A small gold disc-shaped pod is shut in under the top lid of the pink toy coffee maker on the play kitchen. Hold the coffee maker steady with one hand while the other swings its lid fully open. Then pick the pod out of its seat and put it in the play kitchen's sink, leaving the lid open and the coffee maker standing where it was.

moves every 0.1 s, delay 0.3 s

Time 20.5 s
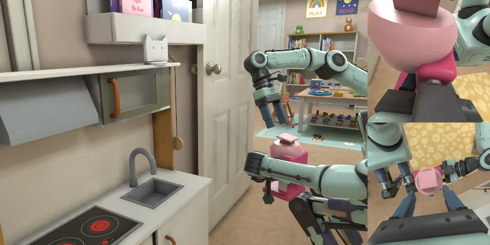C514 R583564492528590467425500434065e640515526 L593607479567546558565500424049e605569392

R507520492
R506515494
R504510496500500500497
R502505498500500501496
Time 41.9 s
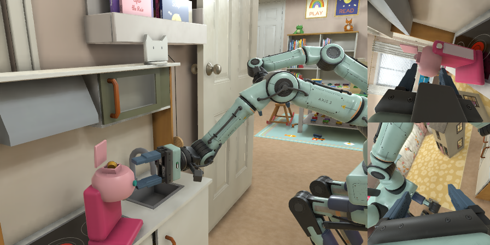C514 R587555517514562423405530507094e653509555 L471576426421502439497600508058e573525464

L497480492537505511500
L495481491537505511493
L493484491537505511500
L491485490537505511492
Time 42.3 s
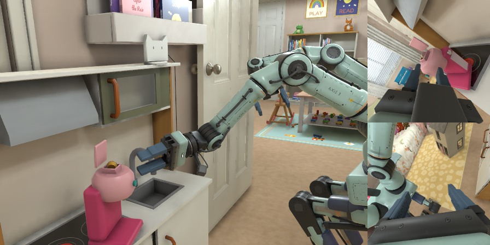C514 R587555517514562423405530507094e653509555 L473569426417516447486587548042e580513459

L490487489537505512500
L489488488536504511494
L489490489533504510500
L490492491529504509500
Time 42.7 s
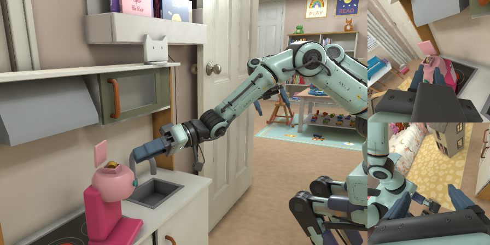C514 R587555517514562423405530507094e653509555 L471563423411525462480554582027e585507451

L492494494521503507500
L495496496514502505500
L497498499507501502500
hold
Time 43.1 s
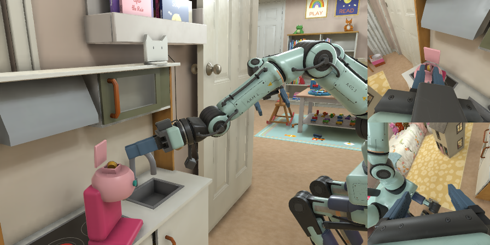C514 R587555517514562423405530507094e653509555 L467559419406526477480513597021e586507442

hold
L500500500
hold
hold
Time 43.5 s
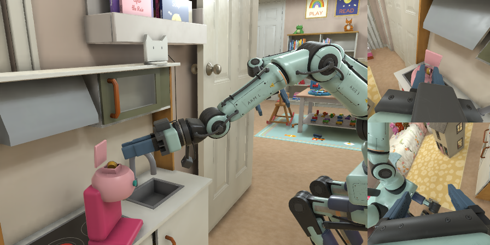C514 R587555517514562423405530507094e653509555 L465558417405524482481500598021e586508438

hold
L498501500500501500500
L495502500500502500500
L489504500500503500500
L485506499500504500500
L482507498500504500500
L482509498500504500500
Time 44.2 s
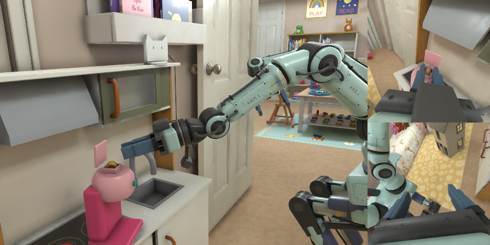C514 R587555517514562423405530507094e653509555 L465558417405524483482500598021e586509437

L485508499
L489507498
L493504499
L496503500
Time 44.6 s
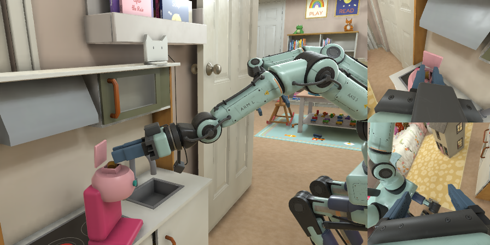C514 R587555517514562423405530507094e653509555 L459561417404524488487500599021e583516434

hold
hold
hold
L500499500500500500497
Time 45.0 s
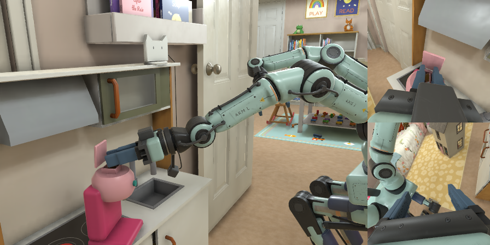C514 R587555517514562423405530507094e653509555 L455563416404524488488500599021e581520433

hold
L500500500500500500497
L500500500
L500500500500500500497
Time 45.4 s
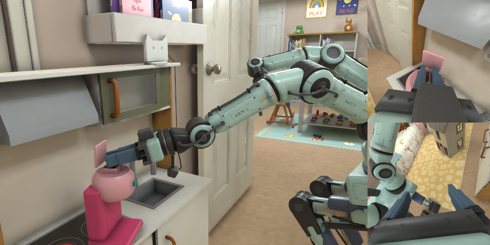C514 R587555517514562423405530507094e653509555 L455563417404524488488500599018e581520433

hold
L500500500500500500497
hold
L500499500
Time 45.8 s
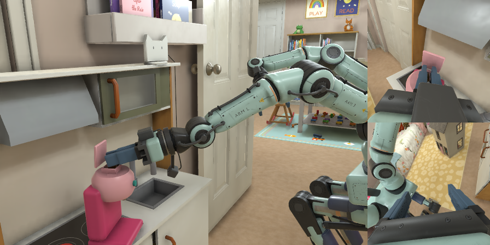C514 R587555517514562423405530507094e653509555 L455563417404524488488500599012e581520433

L500495500
L500490500
L500486500
L501487500
L501491500
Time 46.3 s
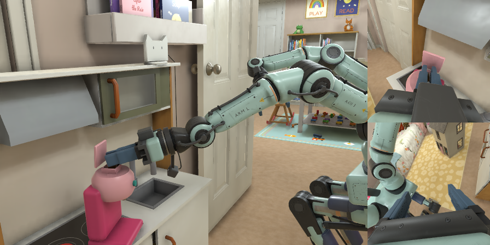C514 R587555517514562423405530507094e653509555 L455562417404524488488500599011e581520433

hold
hold
hold
L505500499
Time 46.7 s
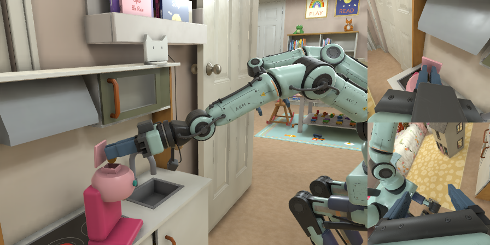C514 R587555517514562423405530507094e653509555 L456558417404524488488500599011e582518433

L512499500
L526499503e517475499
L537500509501499499500e522466505
L546504522502496496500e524459519
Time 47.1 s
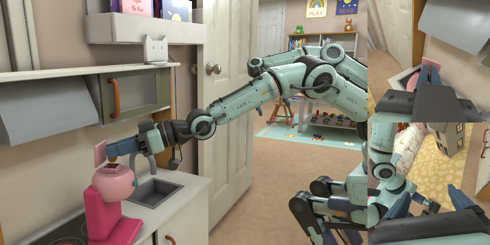C514 R587555517514562423405530507094e653509555 L457558417404524488488500599011e582517433

L548508535502493493500
L546513548503491490500
L542519554504490488500
L534526559506491485500
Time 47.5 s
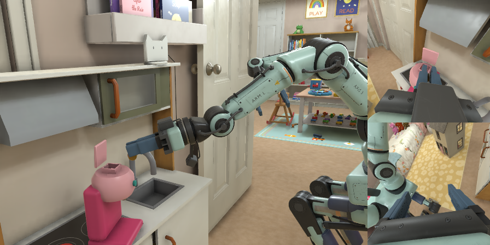C514 R587555517514562423405530507094e653509555 L470558421405527486486499599011e589506435

L527532561507492482500
L519537563508493480500
L515541565509494479500e486512515
L512545565510494478500
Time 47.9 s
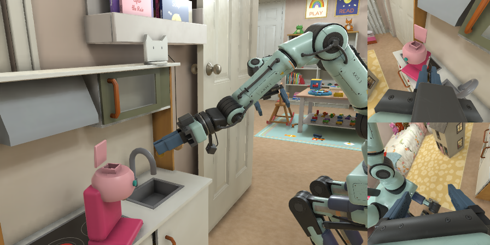C514 R587555517514562423405530507094e653509555 L484565440412542478474497597011e595496449

L509546563510495478500
L506547559510496479500
L503547553509496481500
L499547543508497483500
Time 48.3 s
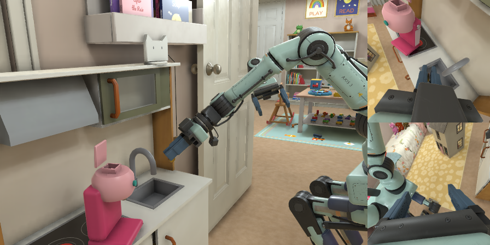C514 R587555517514562423405530507094e653509555 L489580463427565477465494594011e591499455

L494547535507497486500
L489545523505498490500
L486543514504499494500
L483540504
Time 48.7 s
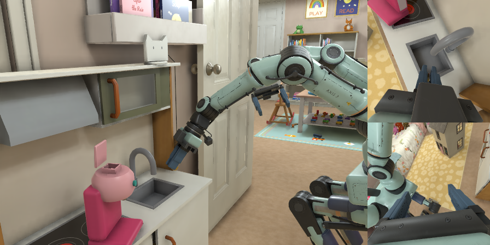C514 R587555517514562423405530507094e653509555 L490597482445582482459493591011e581511460

L482537498501500499500
L482534495
L484531495
L487523495
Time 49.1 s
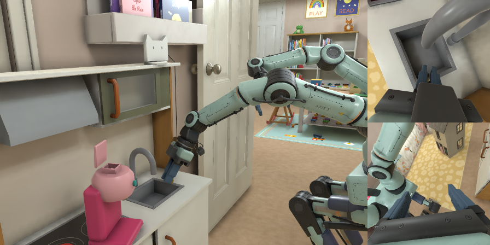C514 R587555517514562423405530507094e653509555 L484612487452587485458492590011e573527463

L491515497
L495507499
hold
hold
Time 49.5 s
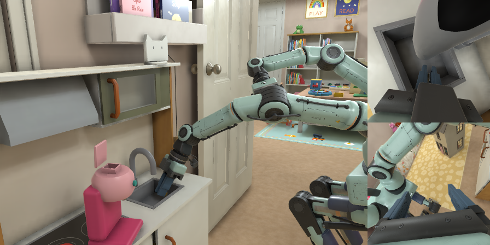C514 R587555517514562423405530507094e653509555 L479623485453587485457492590011e569540464

hold
L500500500500500500513
hold
hold
hold
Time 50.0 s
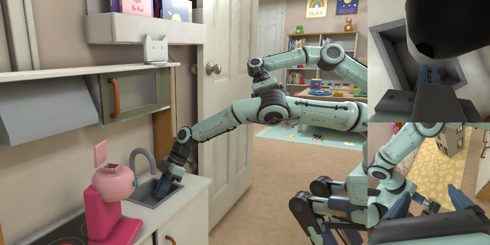C514 R587555517514562423405530507094e653509555 L478624485452587485458492590011e569543465

L501499500
L505498500
L507497499
L508497495
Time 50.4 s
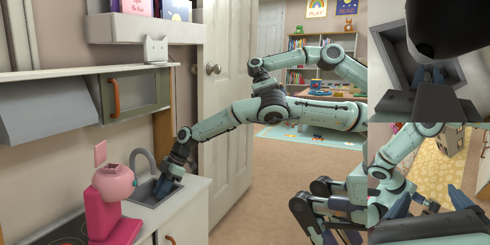C514 R587555517514562423405530507094e653509555 L478624485452587485457492590024e569543465

L506498492
L505499491
L504499493
L503499493
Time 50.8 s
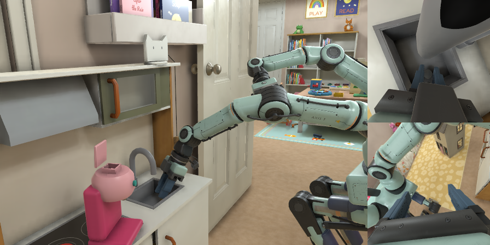C514 R587555517514562423405530507094e653509555 L480623484452587485458492590024e569540464

L502498494
L501497496
L502495499
L504492501
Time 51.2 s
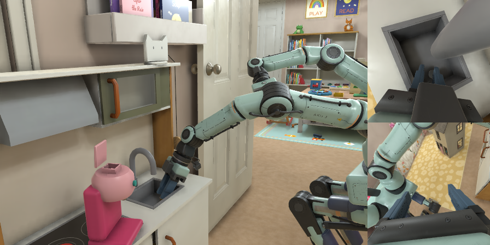C514 R587555517514562423405530507094e653509555 L482623481452587485458492590024e570537462

L507485505
L512475509
L515465513500500500516
L519458515
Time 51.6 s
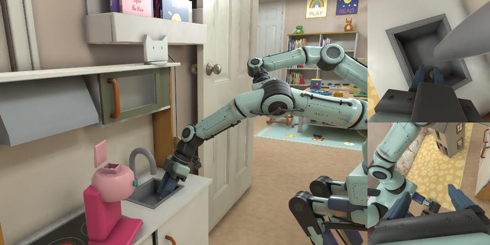C514 R587555517514562423405530507094e653509555 L482621481452587485457492590024e570535461

L518458516500500500530
L516463513
L511473510500500500506
L508483506
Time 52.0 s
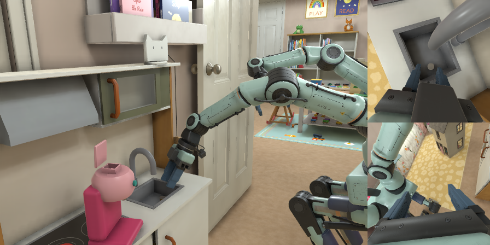C514 R587555517514562423405530507094e653509555 L487610485452587485458492590040e574525461

L504490504
hold
hold
hold
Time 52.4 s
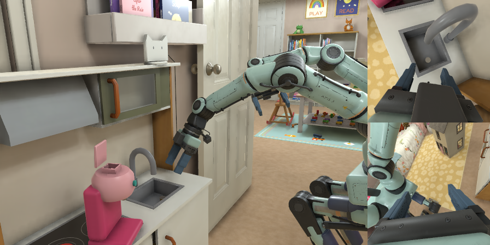C514 R587555517514562423405530507094e653509555 L492599489452586485458492590066e578516461

hold
hold
hold
hold
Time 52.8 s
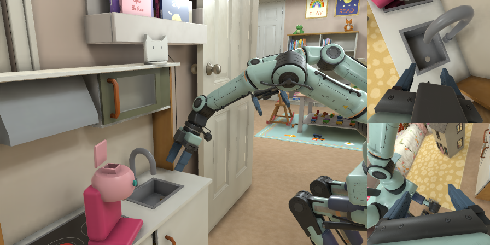C514 R587555517514562423405530507094e653509555 L492598489452587486457492590066e578516461

hold
hold
hold
hold
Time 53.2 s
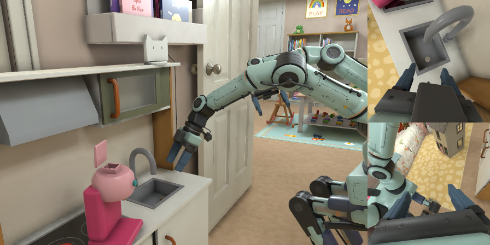C514 R587555517514562423405530507094e653509555 L492598489452587485457492590066e578516461

hold
hold
hold
hold
